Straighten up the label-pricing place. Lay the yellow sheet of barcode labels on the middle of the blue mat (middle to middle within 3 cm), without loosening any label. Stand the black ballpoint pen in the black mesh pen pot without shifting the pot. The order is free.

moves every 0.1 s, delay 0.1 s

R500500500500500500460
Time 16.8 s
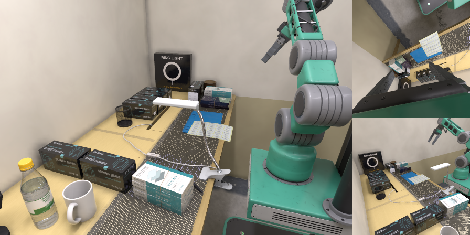C525 R603545501465583542438513423110e597530413

R501504500498498499500
R504511500495496497500e501502504
R506520500492494495500e501502506
R508526499489492494500e501501507
R508531497487490493500
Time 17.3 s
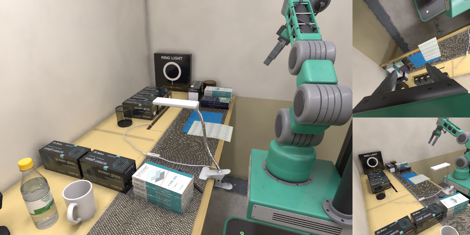C525 R605550501466588533444509418086e598530414

R509534495486488492500
R508535493487487491500
R508536492487487491500
R507536491487487491500
R506536489488486491500
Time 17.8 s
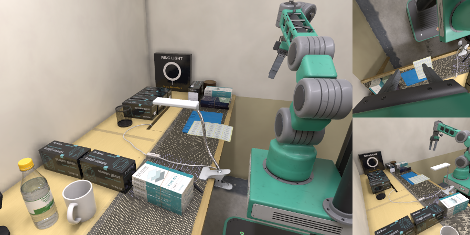C525 R609568498474597504463494407070e598528417

R505536488489485492500
R505535487490484492500
R505536487492483493500
R506536488493482494500
R506536489495481495500
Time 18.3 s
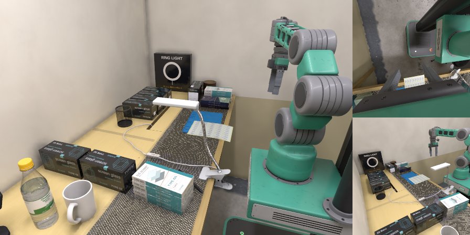C525 R611586492490598481488480403070e597523416

R506535491497480495500
R505534491499480496500
R505532492500480498500
R504529494502480500500
R503527496503479501500
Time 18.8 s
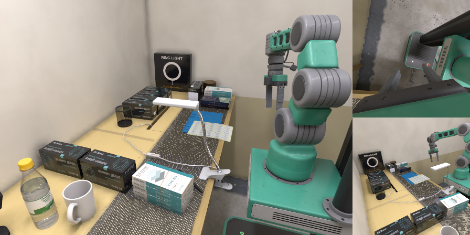C525 R614603487503597476520476405070e597514416

R500524498503480503500
R497522498504480506500
R494519499505482508500
R491516499506483509500
R488514500507484511500
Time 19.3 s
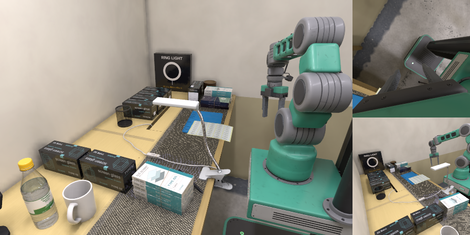C525 R612615486502599484552485416070e597515412

R486513500508485513500
R483511500508486514500
R481509500509487514500
R479507500510488515500
R477506500510490515500
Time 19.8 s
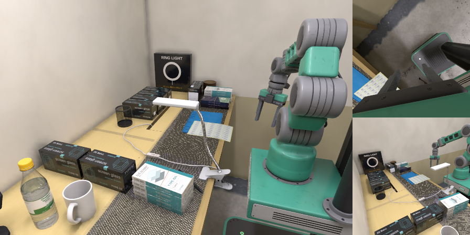C525 R604621487484599497572510432070e596516407

R476505501510491516500
R475504501510491516500
R474503501510492517500
R473502501510493517500
R473502501511493517500
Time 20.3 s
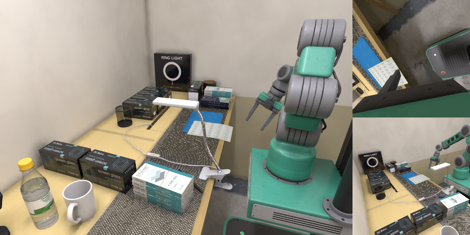C525 R590623487455589511575544450070e597516408

R473503501511493517500
R473503502511494517500
R474504502511495517500
R475505503512496517500
R477507503512497516500
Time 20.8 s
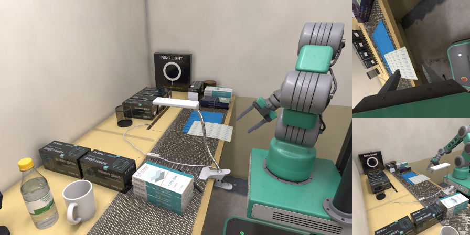C525 R578624489433572521564569467070e601518414

R481507503511498514500e516516519
R486507503509498512500
R490506503507499509500
R493505502506500506500
R496504501
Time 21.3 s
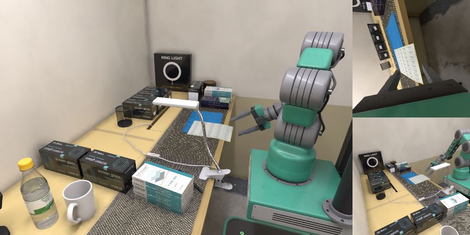C525 R570628491420552529549586483070e610526423

hold
R500501500500500501500
hold
hold
R495503502
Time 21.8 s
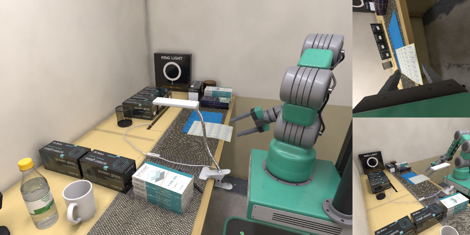C525 R570628491419550530548587484070e611527424

R490506503
R486509505
R485510506
R486508505
R490506504
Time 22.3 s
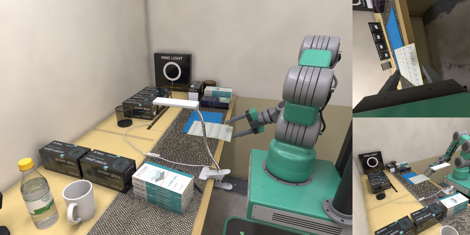C525 R564632493419550530548587484070e610528428

R495503502
hold
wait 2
R500500500500500500460
R500500500500500500460
R500500500500500500460
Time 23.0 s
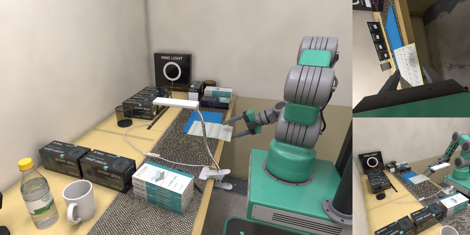C525 R562633494419550530548587484070e610529428

R500500500500500500460
R500500500500500500460
R500500500500500500460
R500500500500500500460
hold
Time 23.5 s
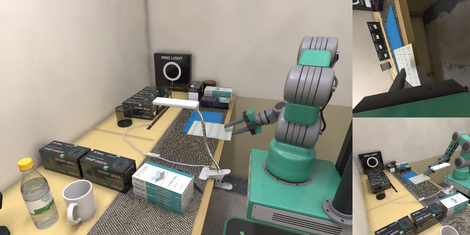C525 R562633494419550530548587484031e610529428

hold
hold
hold
hold
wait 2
R499493500500500498500
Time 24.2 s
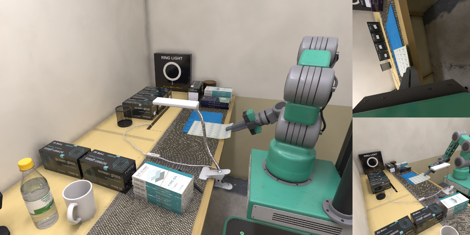C525 R562633494419550530548587484002e610529428

R498485500499500497500
R497477501499500496500
R496473501498500495500
R493468502498499493500
R489463503498499492500
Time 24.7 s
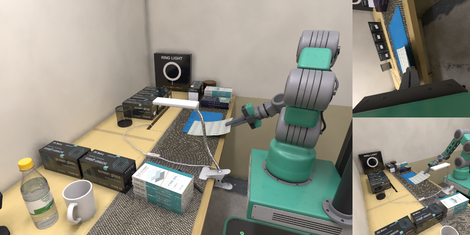C525 R561624494423556529553583482002e602521418

R483460505497500492500
R479458506497500492500
R475458507497500491500
R473458508498500491500
R470459509498500492500
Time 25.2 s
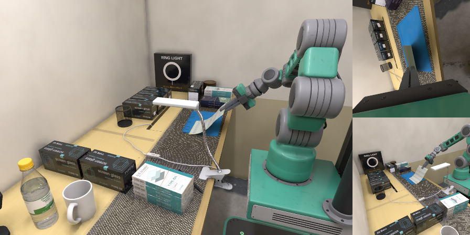C525 R553606497431568526564574479002e596515406

R468462510498500494500
R463466512499500496500
R460471514
R460480523
R464489533501499501500
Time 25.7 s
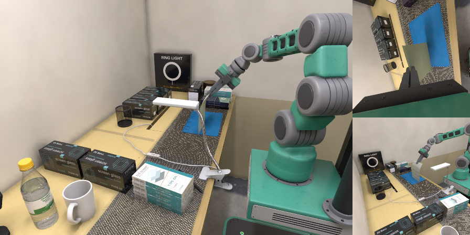C525 R536588503438575524571566476002e596512404

R470497539500498501500
R476500539
R481504536501498501500
R486508531
R492513523501499501500
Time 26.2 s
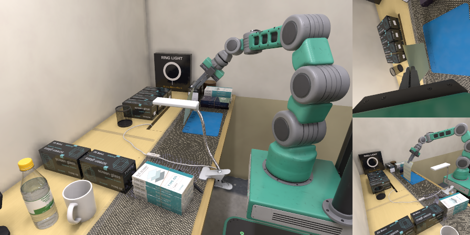C525 R522585520438575522572566478002e593514424

R498516515
R507515506
R516512499
R524512494
R530515492
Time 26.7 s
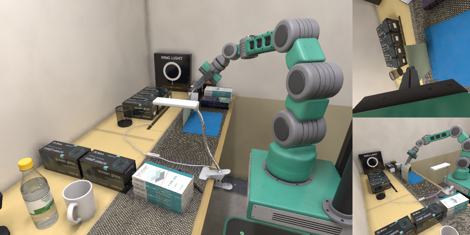C525 R522591527437574522571567479002e592516431

R534520491500499502500
R537524491501499504500
R537530491501500507500
R536534491502500508500
R533537492502500509500
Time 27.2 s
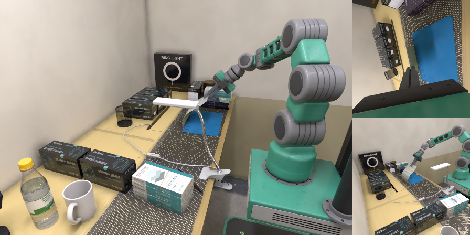C525 R541604521431569523566572481002e598518429

R529538493502500509500
R523537494502500509500
R518534495502500508500
R514529496502500506500
R510525498501500505500
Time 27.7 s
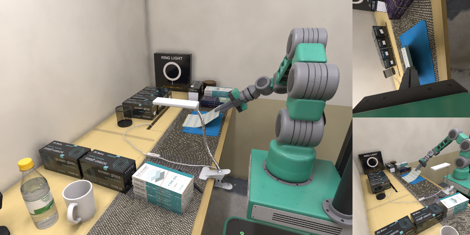C525 R553620518423558526556582484002e605524437

R506519498501500504500
R504514499501500503500
R502507499
R501503500
hold
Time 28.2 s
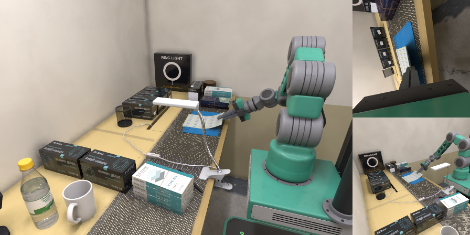C525 R556629517419552527550585486002e609530443

hold
R500500500500500500522
hold
hold
hold
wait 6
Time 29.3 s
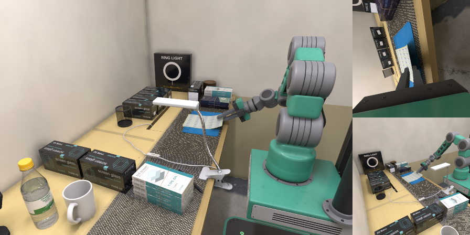C525 R556629517419553527551585486017e609530443

hold
hold
R502497500
R507493498
R512489497
R516485495
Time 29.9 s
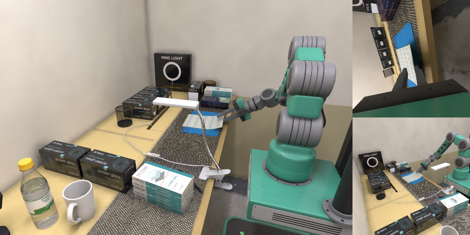C525 R558627516419553527551585486024e610529441

R517484495
R516485496
R511490497
hold
R501499499
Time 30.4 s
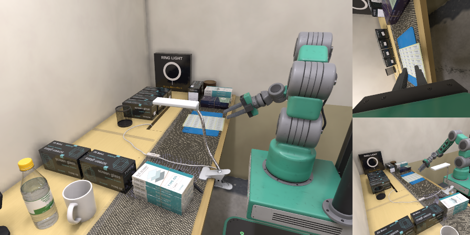C525 R564621514419553527551585486024e611526438

R500500500
hold
R500498500
R502491499
R504482497500499498500
R501472494500497495500
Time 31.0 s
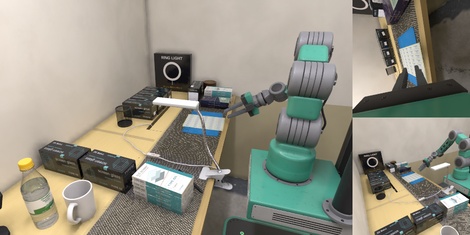C525 R565619514419552527551585486024e611526437

R495464491500495493500
R485459486500494492500
R477457483500493491500
R468458480501492490500
R463461479501492491500
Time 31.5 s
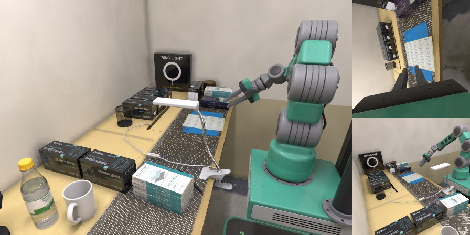C525 R560602509424562521561579490024e603516425

R459465476501493492500
R458467475501493493500
R457469474501493493500
R456471474501493493500
R456473472501494494500
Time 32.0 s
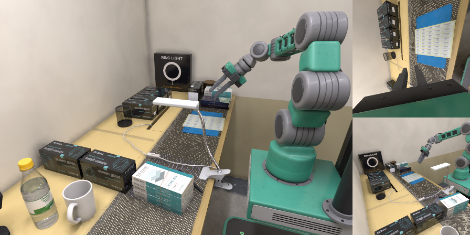C525 R540584498432572513573568499024e596511409

R457474470502494495500
R457474468503494495500
R458476467503494495500
R459477465503495496500
R461477463503495497500
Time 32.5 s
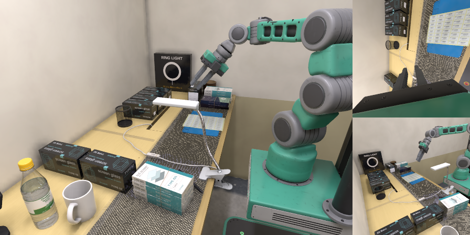C525 R518571483439579509580560509024e598510400

R463477460503495497500
R465478457504496497500
R468480455504496498500
R471480452504496499500
R474481450504496499500
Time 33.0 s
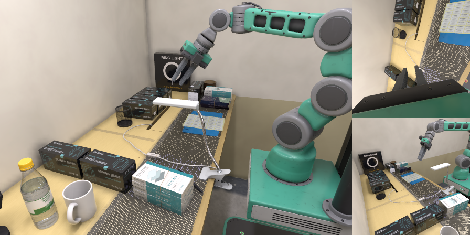C525 R497560461444582510582554520024e605510398

R477482447504496500500
R481484445503495500500
R485486444503495500500
R489489443503495500500
R494492441503495500500
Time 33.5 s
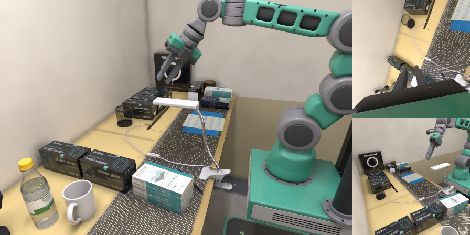C525 R486552435445583511581551529024e612511402

R500497441503495500500
R505504441503495500500
R512514445505495498500
R518523450506495497500
R525533460508496495500
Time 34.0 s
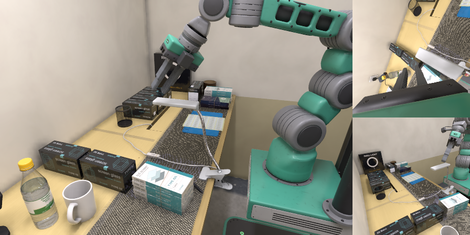C525 R487552409444582511579548538024e615511410

R529541469509497494500
R531546480511498493500
R531549488511499493500
R532551494512499493500
R531552498513499492500
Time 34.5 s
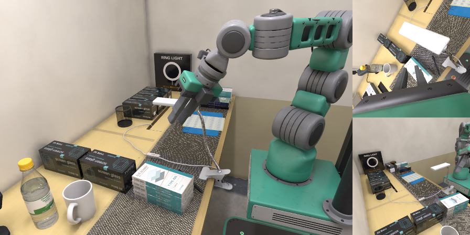C525 R502575394453585524581531549024e610511418

R529553502514500492500
R527553505514500493500
R525554507514499493500
R522554508514499493500
R514553508511499495500
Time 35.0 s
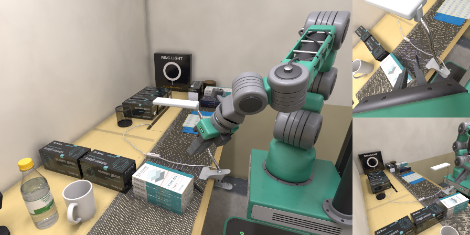C525 R516602395463582544583508555024e601512412

R507552508507500497500
R502546507
R499538505
R498527503
R498519502
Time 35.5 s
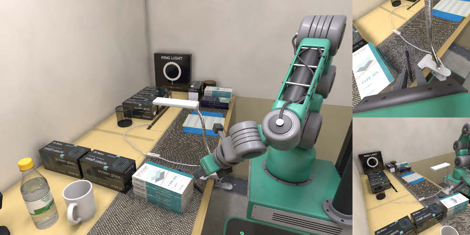C525 R518624399466579551583500555024e594514403

R499509500
hold
Re506513507
R500500500
hold
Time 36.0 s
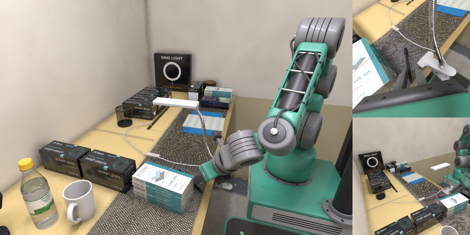C525 R518628399466579551583500556024e593515403

Re503510504
Re503510504
hold
hold
R500500500
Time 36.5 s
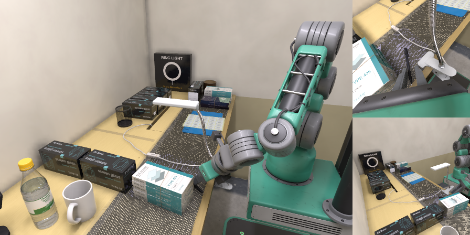C525 R518628399466579551583500556024e594517404

R499501500
R498503499
R498505499
R498506499
R497505499500499500500
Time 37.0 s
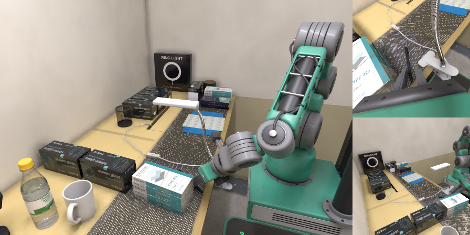C525 R517630398466579550583500556024e593518403

R497505499
R497505499
R499506500
R499506501
R500506501
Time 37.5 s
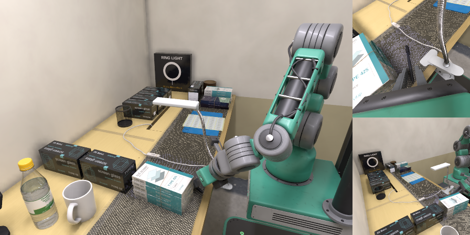C525 R516632398466579550583500556024e592518401

R499506501
R499506501
R499506501
R500500500
hold
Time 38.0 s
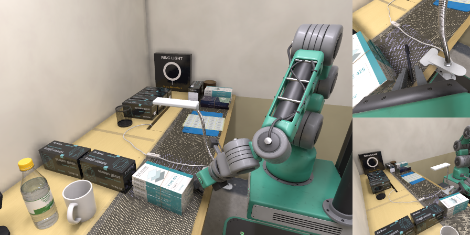C525 R516634398466579550583500556024e591519400

hold
hold
hold
hold
R500500500500500500476
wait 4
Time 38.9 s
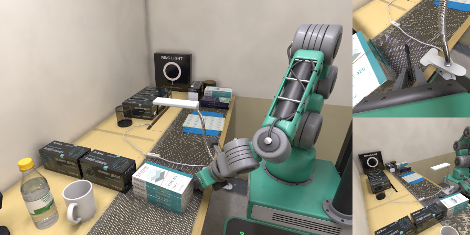C525 R516634398466579550583500556022e591519401

hold
hold
hold
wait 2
R501491499
R501481498
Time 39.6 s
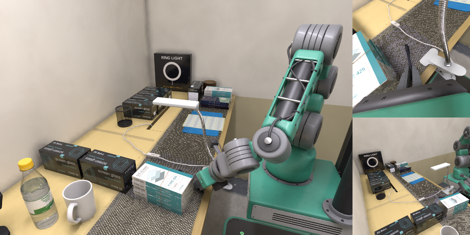C525 R516634398466579550583500556009e591519401

R500470497
R499463497499501501500
R497453497498502502500
R497447499497502503500
R497443499495503503500
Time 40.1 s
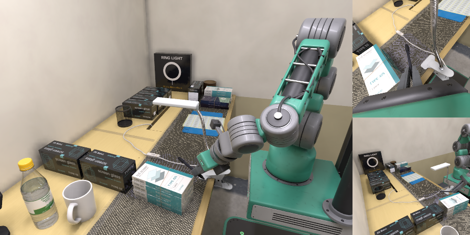C525 R515616397464580548583503556009e597515407

R498442499494504503500
R498442498491505503500
R496443496489506503500
R489450493486508504500
R479458489485510504500
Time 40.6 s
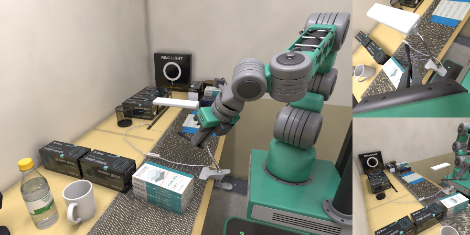C525 R514587396463585538586517548009e605512417

R470471488486512505500
R463482490486513506500
R458490495487514507500
R455493501487514508500
R454494507488514509500
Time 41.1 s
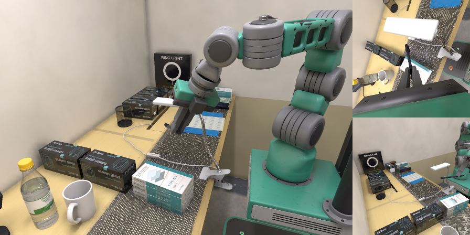C525 R495575392461589525592535518009e601511410

R454495512489515509500
R455494517489515509500
R456494521490515509500
R457493527490515510500
R458493531490515510500
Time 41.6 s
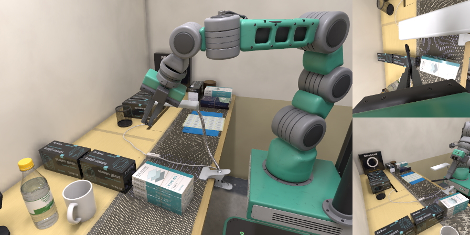C525 R475572401455587521588547490009e594512406

R461493535490515510500
R463492540490516509500
R467493544490516509500
R469494548490516509500
R473495551490516509500
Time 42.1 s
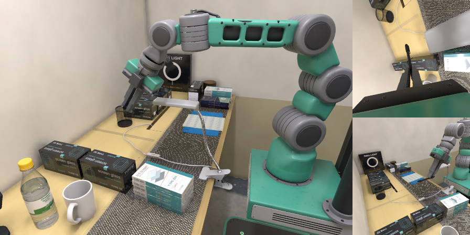C525 R457568420448583520573555460009e586513406

R475495554490516508500
R478496555490515508500
R480497557490515508500
R483499557490515508500
R484499558490515508500
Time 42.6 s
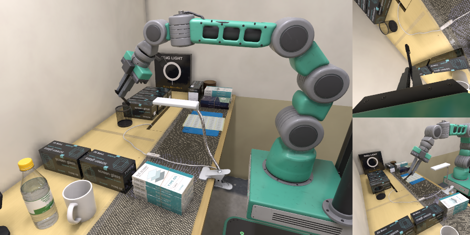C525 R446566451442579521548554431009e576515412

R485500558490515508500
R486501558490515509500
R487503558490515509500
R488504558490514509500
R488506558489514508500
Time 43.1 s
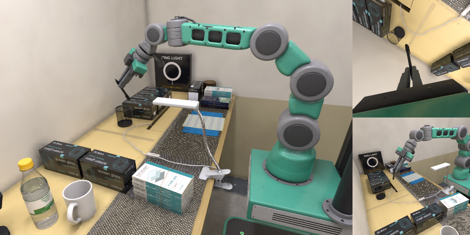C525 R440567480436574523521545413009e567520423

R488507557489514509500e482518528
R488511555489514509500e482520528
R488513554489514510500e483521528
R488516549489513509500e484521528
R488518544489512509500e485523526
